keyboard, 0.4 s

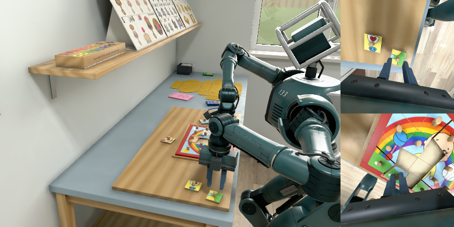R 236 570 1094, 1 100 0, -53 1 85, 11. L 157 559 784, -1 100 1, 93 1 -36, 30. Base. Camera 1409, 1 38 93, 100 -2 0

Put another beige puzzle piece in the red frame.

R> f1 w1 x11 L> a1 f10 s1
